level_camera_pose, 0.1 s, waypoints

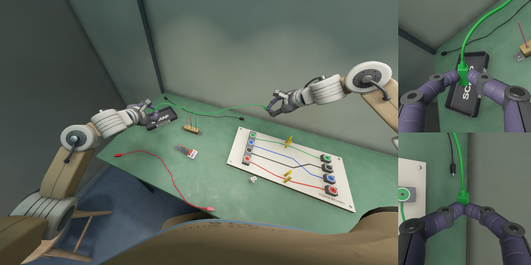R 326 408 473, -18 79 59, 37 -50 78, 0, tips 0 -8 144, 0 6 144. L -199 400 448, 23 51 83, 66 54 -52, 6, tips 0 10 145, 0 -13 146. Base. Camera 1371, 0 78 62, 100 0 0
R581602368482579559537450578000t500500500i500500500 L450600362523551583566554448006t500500500i500500500 B500500500

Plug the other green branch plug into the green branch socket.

R585603348493590543524459588000t500520489i500472482 L453600352526551582564554446000t500477487i500537476
